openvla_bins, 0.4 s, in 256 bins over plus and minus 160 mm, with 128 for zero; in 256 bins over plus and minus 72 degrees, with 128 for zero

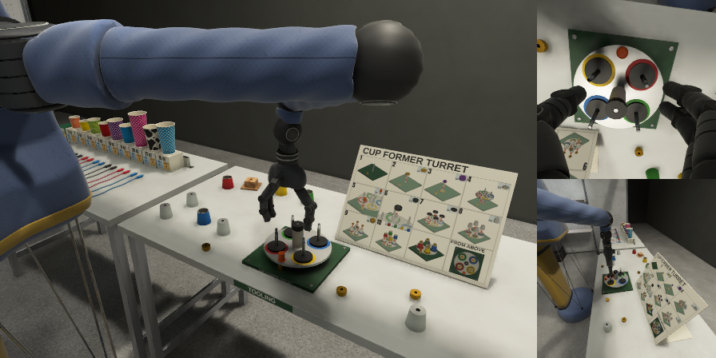R 54 114 1118, 1 92 40, -85 -20 49, 102, tips 0 -66 177, 15 58 178, -15 58 178. Base. Camera 710, -2 -91 -40

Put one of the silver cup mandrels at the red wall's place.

94 119 156 128 128 128 120 128 136 128 128 117 128 128 116 128 128 128 128
